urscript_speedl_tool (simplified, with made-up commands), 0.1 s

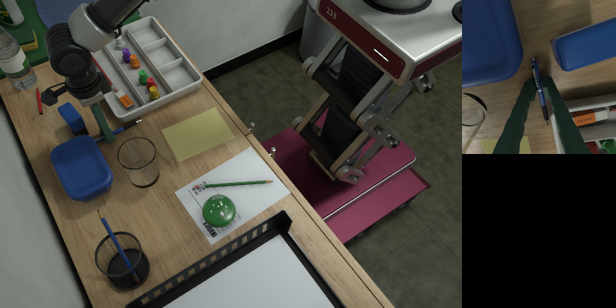R -293 782 568, 2 100 1, -55 0 84, 8. Camera 799, 0 84 55, 100 0 0

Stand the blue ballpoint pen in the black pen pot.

speedl(in_tool([-0.070, -0.077, -0.006, 0.00, 0.00, 0.00]), a=5)
rq_move(255)
